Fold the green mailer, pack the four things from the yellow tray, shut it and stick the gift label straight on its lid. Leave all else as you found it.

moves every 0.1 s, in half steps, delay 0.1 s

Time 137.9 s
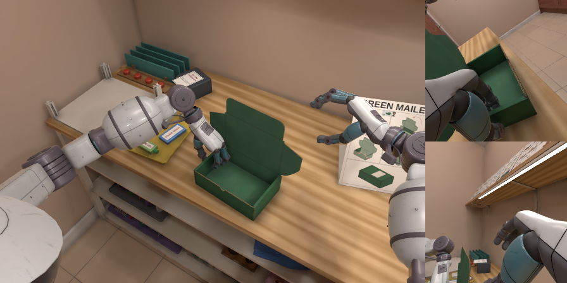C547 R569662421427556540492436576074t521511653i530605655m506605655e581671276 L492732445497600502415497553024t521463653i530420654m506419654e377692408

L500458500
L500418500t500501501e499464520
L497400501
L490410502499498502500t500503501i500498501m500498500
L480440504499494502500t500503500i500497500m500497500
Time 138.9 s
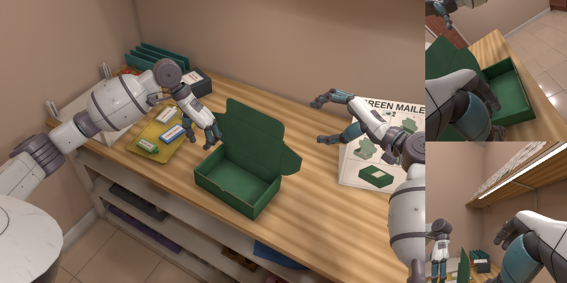C547 R569662421427556540492436576074t521511653i530605655m506605655e581671276 L483708447494600502410494542033t521468653i530415655m506415655e369682412

L464484511500488504500t500504500i500497500m500497500
L465484512499486502500t501501500i500499500m500499500
L465484512499486502500t501504500i500496500m500496500
L463484513500486504500t500501500i500499500m500499500
L461482517500486504500t500504500i500497500m500497500
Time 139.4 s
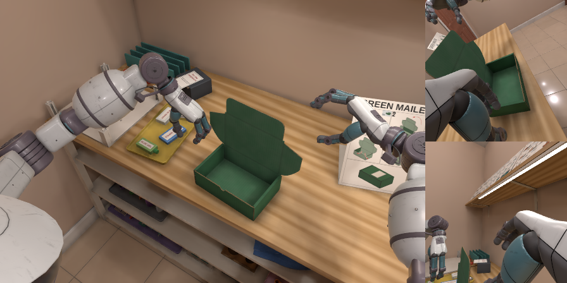C547 R569662421427556540492436576074t521511653i530605655m506605655e581671276 L473703450491600501405491531040t521472653i530411655m505411655e361680412

L457482530500484504500t500501500i500499500m500499500
L447480550500482504500t500504500i500496500m500496500
L439478568502480505500t500501500i500499500m500499500e469468505
L434476577502478505500t500504500i500497500m500497500
L433476579502476505500t500501500i500499500m500499500
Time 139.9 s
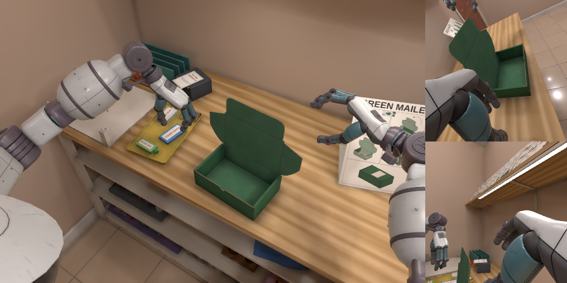C547 R569662421427556540492436576074t521511653i530605655m506605655e581671276 L459698464487599500402487515047t521475653i530408655m505408655e353674412

L433476579502476505500t500504500i500496500m500496500
L434474582501478507500t500501500i500499500m500499500
L434476583501478507500t500504500i500497500m500497500
L434476582502478505500t500501500i499500500m501500500
L433476581504476506500t500504500i500496500m500496500
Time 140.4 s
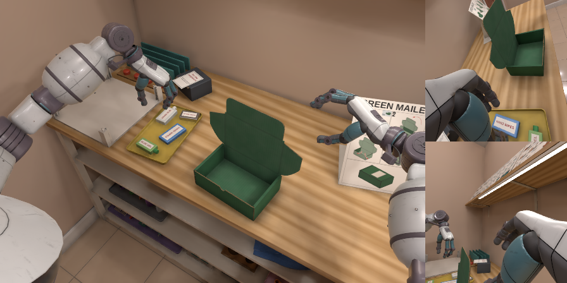C547 R569662421427556540492436576074t521511653i530605655m506605655e581671276 L442692485482598497402482495054t521479653i530405655m506405655e351667414

L437478576504478506500t500507500i500493500m500493500e497466507
L459486549502486505500t500510500i500490500m500491500
L484494519t500511500i500490500m500490500
Lt501511500i500490500m500489500
L503500499t501511500i500490500m500489500
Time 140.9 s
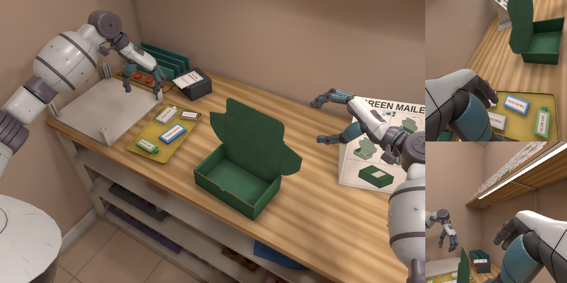C547 R569662421427556540492436576074t521511653i530605655m506605655e581671276 L433689495479598496403479484081t521492654i530391655m506391655e351662415

Lt500511500i500489500m500489500
Lt500511500i500489500m500490500
Lm500493500
B500502499
B501508495
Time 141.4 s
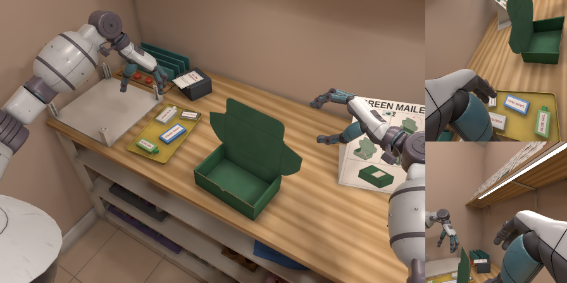C547 R569662421427556540492436576074t521511653i530605655m506605655e581671276 L433689495479598496403479485109t521507654i530377655m506377655e351662415

B503516490
B504524485
R496500505500500500500 B505529483
B505530482
B504527484
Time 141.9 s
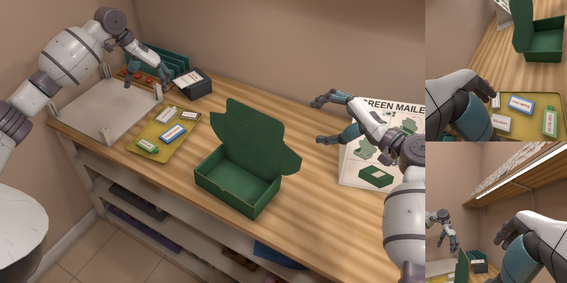C547 R568662422430556544496435576074t521511653i530605655m506605655e573671276 L436689503479598497403479490110t521507654i530377655m506377655e350662426

B503521487
B502512493
hold
hold
hold
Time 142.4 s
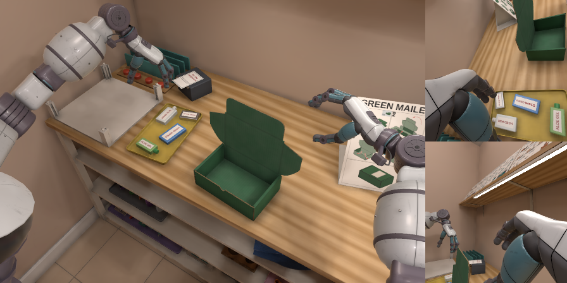C547 R568662422431556545497435576074t521511653i530605655m506605655e568671276 L438689506479598498403479492110t521507654i530377655m506377655e349662432

R500500500
hold
hold
hold
hold
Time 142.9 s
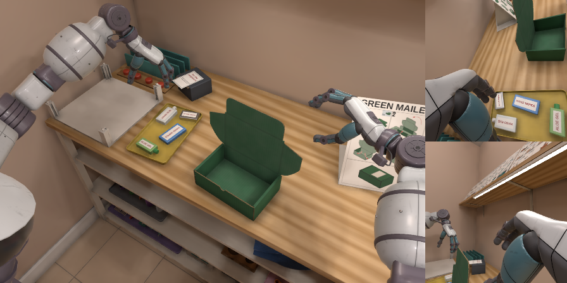C547 R568662422430556545497435576074t521511653i530605655m506605655e569671276 L438689506479598498403479492110t521507654i530377655m506377655e349662432

hold
L510516489505486498500t500501500m500499500
L520534481509474495500i500499500
L524546474512468494500
L525544474512468494500t500501500i500499500m500499500
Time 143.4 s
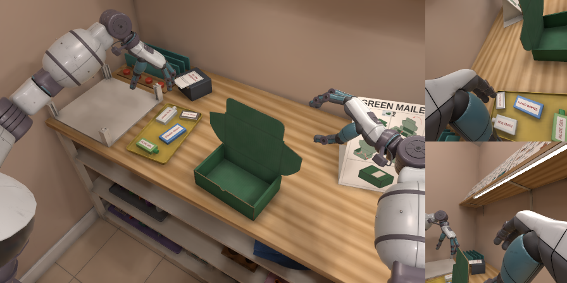C547 R568662422430556545497435576074t521511653i530605655m506605655e569671276 L441694503481598500404482477111t521508653i530376655m506377655e344667429

L525544474512468494500
L525544474512468494500i500499500m500498500
L526544473513468495500
L526544473513468495500t500501500
L525544474512468493500
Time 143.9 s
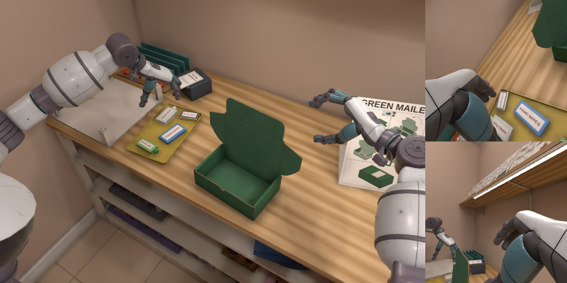C547 R568662422430556545497435576074t521511653i530605655m506605655e569671276 L448705496485599506415490449114t521509653i530375655m506375655e338674425

L525544474512468493500t500501500i500499500
L525544474512468494500m500499499
L525540476512470494500
L516528485508480497500
L508512493
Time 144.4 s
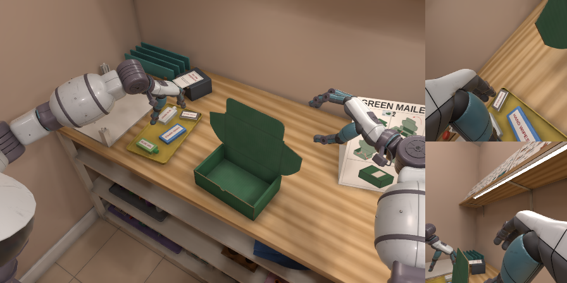C547 R568662422430556545497435576074t521511653i530605655m506605655e569671276 L454715490488599511431500428116t521510653i530373655m506374654e338681422

hold
hold
L499542502e495506496
L501582503500502500500
L499600502
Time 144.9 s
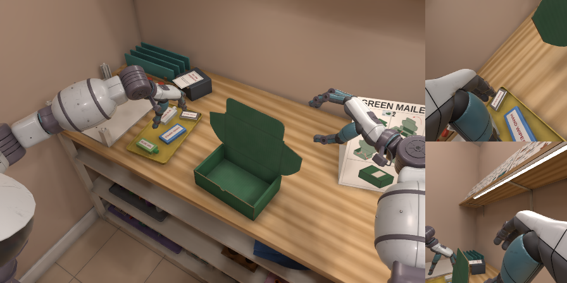C547 R568662422430556545497435576074t521511653i530605655m506605655e569671276 L454723490487599512430500428116t521510653i530373655m506374654e337683421

L500584504
L499566502
L500552500
L501528498
L501512498
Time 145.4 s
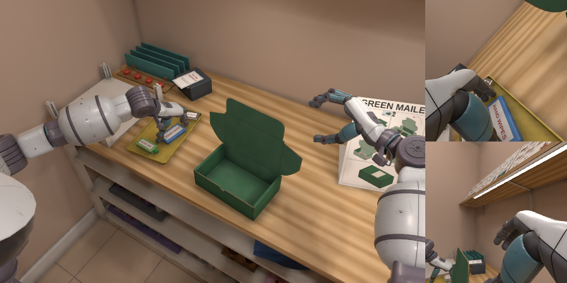C547 R568662422431556545497435576074t521511653i530605655m506605655e569671276 L454739491487599512430499428116t521510653i530373655m506374654e338689418

hold
Lt500498500m500503500
Lt500494500i500504500m500506500
Lt500491500i500507500m500509500
Lt500490500i500509499m500510500
Lt500495500i500509499m500506500
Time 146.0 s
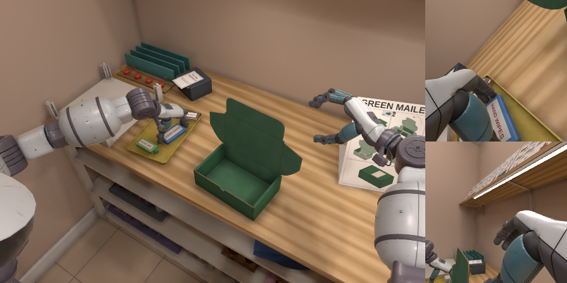C547 R568662422430556545497435576074t521511653i530605655m506605655e569671276 L454739491488599512430500428102t522503653i530380655m506381654e338689418

Lt500496501i500499501m500501501
Lt500489502i500501502m500502501
Lt500483502i500505502m500504500
Li500508501
Lt500487501i500509501m500506500
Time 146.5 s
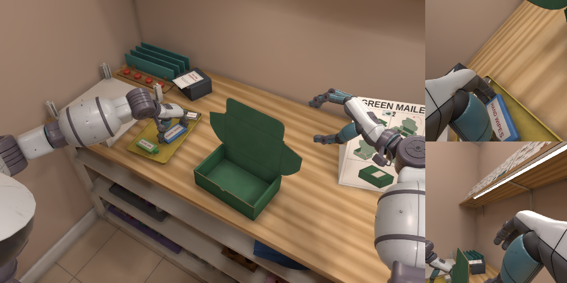C547 R568662422430556545497435576074t521511653i530605655m506605655e569671276 L454739491488599512430500428099t522500654i530381655m506381654e338689418

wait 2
L500466500i500508501
L498430499
L500398500e498460519
L500400496500502500500e498458519
L503416488500512500500
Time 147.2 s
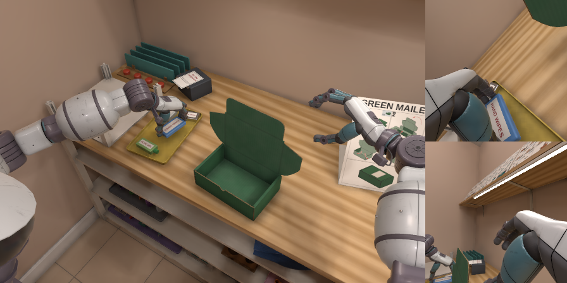C547 R568662422430556545497435576074t521511653i530605655m506605655e568671276 L454725491488598512430500428099t522501654i530381655m506381654e337683421

L504446478499524502500
L508472470499534502500
L508482469500538500500
L508490464500540500500
L508492464498542499500
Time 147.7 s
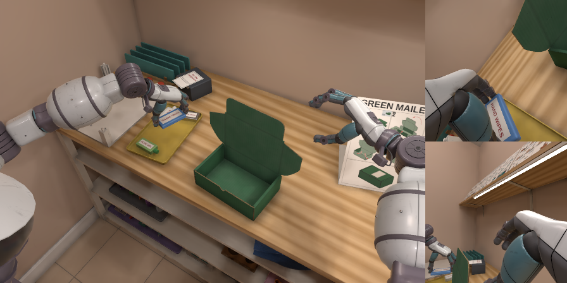C547 R568662422430556545497435576074t521511653i530605655m506605655e568671276 L456714484490598516415500448099t522501654i530381655m505381654e333679422

L508492464498542499500
L507492466498542499500
L508494464498542499500
L510494465498540499500
L510492465498540499500
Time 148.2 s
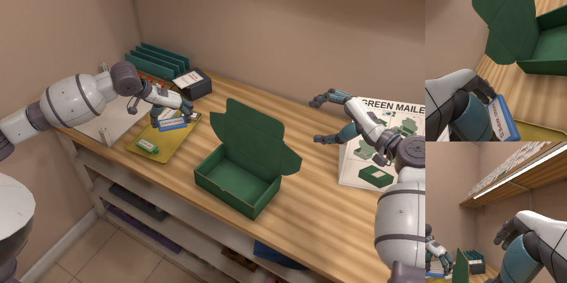C547 R568662422430556545497435576074t521511653i530605655m506605655e568671276 L458712475497598518402500482099t522501654i530381655m505382655e331677421

L510492465498542499500
L514494462498542499500
L519496460500540500500e514498507
L532498456500536500500
L549498448497532501500
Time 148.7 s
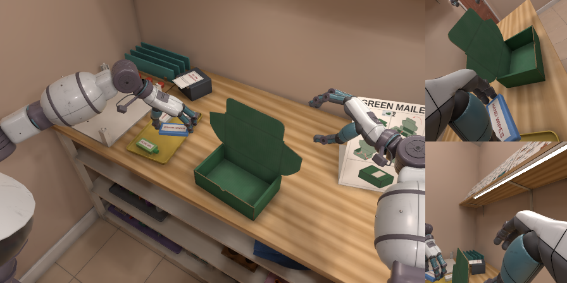C547 R568662422430556545497435576074t521511653i530605655m506605655e568671276 L462710465503598518402500518099t522501654i530381655m505382655e334677423

L571502441497528501500
L586504437499526502500
L592506433500524500500
L595502432498522499500e583516511
L593506431498522499500e586514510
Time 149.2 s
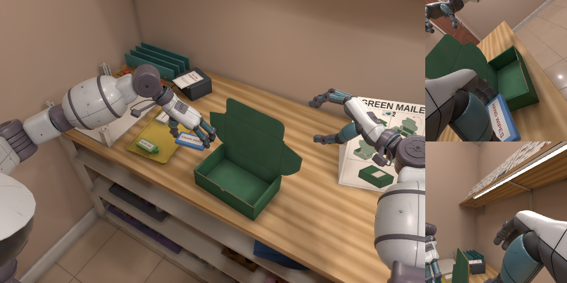C547 R568662422430556545497435576074t521511653i530605655m506605655e569671276 L484711448507598516409500543099t522501654i530381655m505382655e352682426

L593504431500524500500e590512507
L593506431500524500500
L594504434501522498500
L586518441500520500500
L573534455500518500500
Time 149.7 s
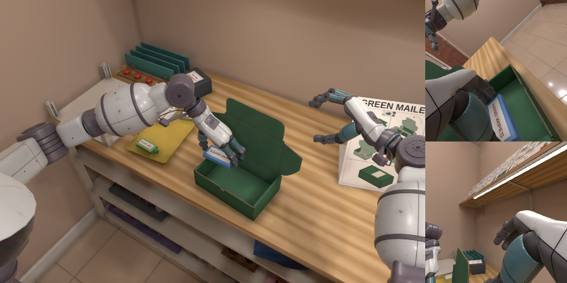C547 R568662422430556545497435576074t521511653i530605655m506605655e569671276 L507713431510598514420500560099t522501654i530381655m505382655e376686426

L549566481
L527592504
L513600515e504534482
L509588513
L508564511501500498500
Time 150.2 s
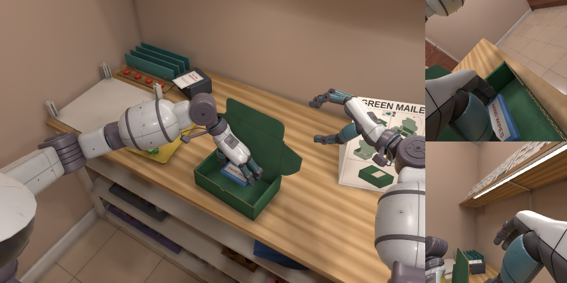C547 R568662422430556545497435576074t521511653i530605655m506605655e569671276 L515732430510599513423500563099t522501654i530381655m505382655e383693422

L505546507
L502524505
hold
hold
hold
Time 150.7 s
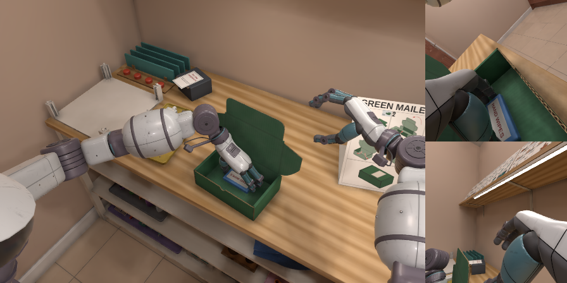C547 R568662422431556545497435576074t521511653i530605655m506605655e569671276 L516739431512598513423501563099t522501654i530381655m505382654e383696420

Lt500490501i499506501m501504500
Lt500497500i500502500m500501500
Lt500501500i500499500m500499500
hold
Li500499500
Lt500501500m500499500
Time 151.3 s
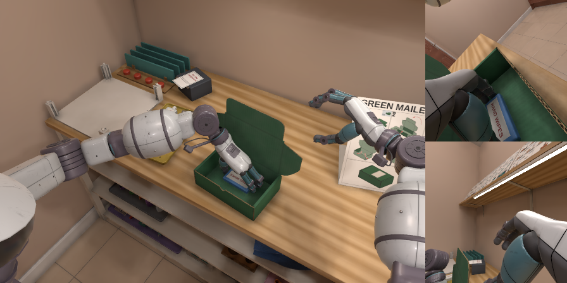C547 R568662422430556545497435576074t521511653i530605655m506605655e569671276 L516739431512598513423501563103t521503653i530379655m505380654e383696420

Lt500503500i500497500m500497500
Lt500506500i500496500m500494500
Li500495500m500496500
Lt500502500
L499492497
L495456493
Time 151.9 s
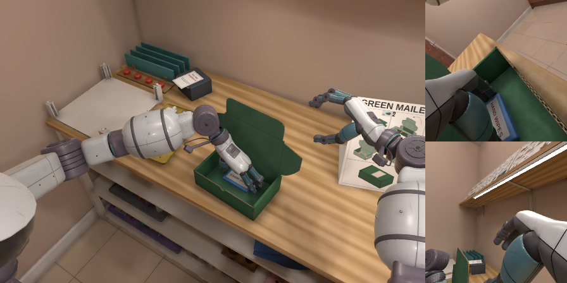C547 R568662422430556545497435576074t521511653i530605655m506605655e569671276 L516739431511598513423500563114t521508653i530373655m505375654e383696420

L488414488i500501500
L485390486
L479394488i500501500e487456523
L461422508496492503500i500501500
L442448532494484504500
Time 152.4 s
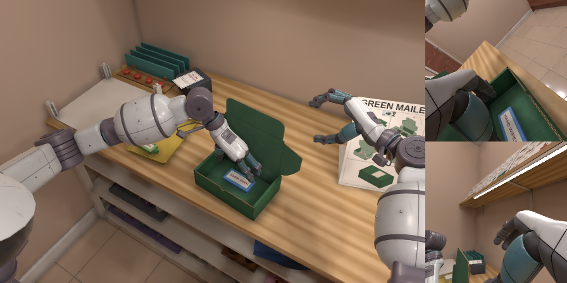C547 R568662422430556545497435576074t521511653i530605655m506605655e568671276 L509715430510599514420500560113t521508653i530375655m505375654e379687425

L422476551491478505500
L412486564492474503500
L405492568492474503500
L406494566491474505500e415480502
L409490565491474505500
